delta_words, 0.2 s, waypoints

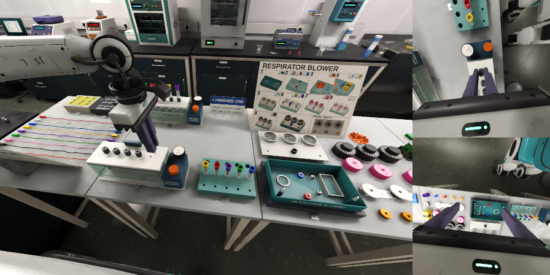R 415 149 106, 0 100 0, -99 0 16, 128. L -167 339 297, 0 100 0, -14 0 -99, 17. Base. Head 9 46. Camera 516, 0 71 70, 100 0 0

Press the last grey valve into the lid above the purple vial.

R right 0 tipaway 0 L left 23 down 13 away 6 tipleft 1 close 7 B500500500 E500500
